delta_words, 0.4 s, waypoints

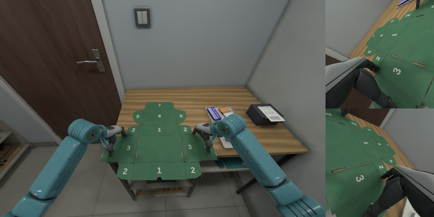R 189 533 346, 4 100 -9, -39 10 92, 72, tips 15 -12 123, 16 106 124, 6 43 75. L -217 530 330, -3 100 -8, -30 -8 -95, 96, tips 15 12 123, 22 -105 125, 4 -106 125. Base. Head -2 42. Camera 549, 0 67 74, 100 0 0

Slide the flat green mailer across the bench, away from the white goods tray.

R right 1 down 1 near 9 tipaway 0 close 1t500500500i500499501m500500500 L down 3 near 11 tipnear 1t500500500i500499500m500503501 B500500500
